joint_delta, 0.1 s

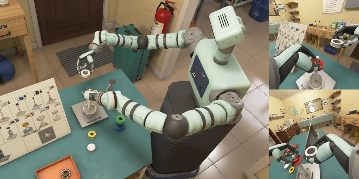R joints 57 34 -19 76 94 -65 61, 645 -90 226, -4 87 -50, 100 4 0, 23, tips 13 15 104, 13 63 106, 5 38 52. L joints 99 46 -98 81 91 -19 85, 628 4 181, -2 -70 -71, -100 4 0, 12, tips 13 -23 104, 13 -56 105, 6 -38 53. Torso joints 281. Base. Camera 667 737 1105, -21 -61 -76, -98 16 15

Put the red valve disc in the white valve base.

R516480474525452513558485t501509499i501492499m500500500 L473484491488437528533488t500493498i501508498m500500500 B500500500
